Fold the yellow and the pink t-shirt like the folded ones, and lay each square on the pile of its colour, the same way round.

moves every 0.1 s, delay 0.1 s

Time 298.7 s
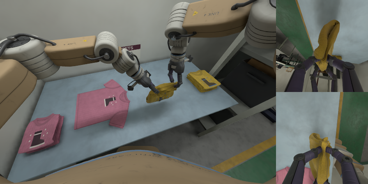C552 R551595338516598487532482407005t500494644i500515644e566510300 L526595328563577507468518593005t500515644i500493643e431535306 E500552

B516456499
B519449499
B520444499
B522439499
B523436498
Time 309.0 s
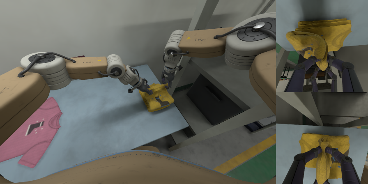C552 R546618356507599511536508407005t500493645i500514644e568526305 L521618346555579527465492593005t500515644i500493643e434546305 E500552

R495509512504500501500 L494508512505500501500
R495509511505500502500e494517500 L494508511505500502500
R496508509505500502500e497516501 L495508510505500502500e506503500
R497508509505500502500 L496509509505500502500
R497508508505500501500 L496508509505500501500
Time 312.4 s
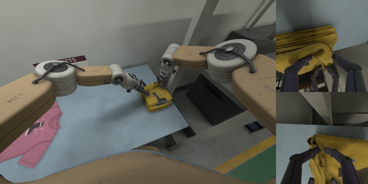C552 R542629368501596526535524409007t500488643i500512642e565538305 L517630357551577540466476591052t500535646i500466646e437552304 E500552

R501498495i500503502e501505500 L500498496
R501497495t500483502i500514502 L501498496
R502498495t500478502i500518502 L501498496
R502498495 L501498496
hold
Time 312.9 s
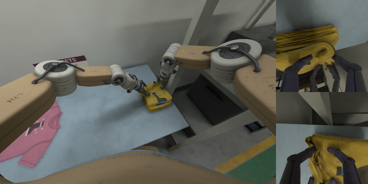C552 R542629367501596526535524409042t500470646i500528646e568538305 L517629356551577540466476591052t500535646i500466646e437552304 E500552

L499498498
hold
hold
hold
R498497501502500501500 L498499502502500500500
R496496505504500501500 L496500506504500501500
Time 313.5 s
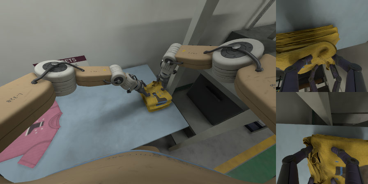C552 R542629367501596526535524409051t500465646i500533647e568538305 L517629356551577540466476591052t500535646i500466646e437552304 E500552

R495496507504500502500 L494500508504500502500
R495497507504500502500 L495499508504500502500
R496497508505500502500 L495498509505500502500
R496497508506500502500 L495498509506500502500
R496497509506500502500 L495497511506500502500
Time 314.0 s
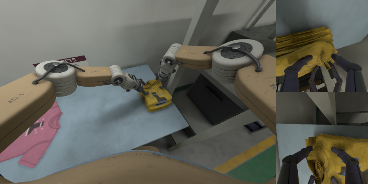C552 R540628372498594534534533412052t500465646i500533647e569539305 L515630361548575546467467588052t500535646i500466646e437553304 E500552

R495497510506500502500 L495497512506500502500
R495498510506500502500 L494497512506500502500
R496498510506500502500 L494497511506500502500
R496498510506500502500 L495497511506500502500
R496498510506500502500 L495497510506500502500
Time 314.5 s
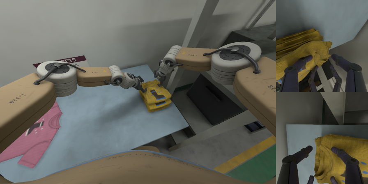C552 R537627378495590544532543416052t500465646i500533647e569541305 L512629368545571553469457584052t500535646i500466646e438553303 E500552

R495498509505500502500 L495497510505499502500
R496498509505500502500 L494498511505499502500
R496498509506500502500 L495498511505500501500
R495498509506500502500 L495498512505500502500
R495498508505500502500 L495498511505500502500
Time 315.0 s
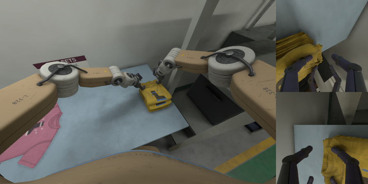C552 R535627384492585551531551420052t500465646i500533647e568543305 L510628374543568560470449580052t500535646i500466646e439554303 E500552

R496498507505500502500 L495498508505500502500
R498498505506500502500 L496498506506500502500
R499498502505500502500 L498496503505500501500
R499495500502500501500 L499493501
R500490499499500500500 L499489500499500499500
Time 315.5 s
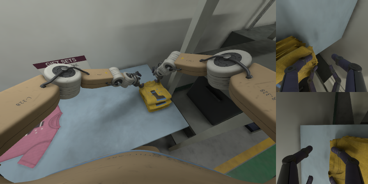C552 R533627389489580559528560425052t500465646i500533647e568545305 L508628380541563566472441575052t500535646i500466646e440554303 E500552

R500483498497500499500 L499483498497500499500
R500478498497500499500 L499478498497500499500
R500474497497500499500 L499473499497500499500
R500473497497500499500 L499472498497500499500
R500482497 L500482497
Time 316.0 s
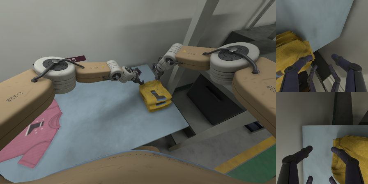C552 R533617389490583555529556422052t500465646i500533647e567538305 L508618380542566563470445578052t500535646i500466646e437547305 E500552

hold
hold
hold
hold
hold
B499503501
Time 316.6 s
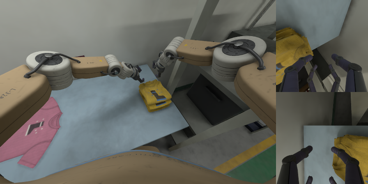C552 R533614389490583555529555422052t500465646i500533647e567537305 L508615379542566562470445578052t500535646i500466646e437546305 E500552

B494512503
B487525507
R496496496 L495497497 B482536510
B478544512
R498497497500500499500 B475548513
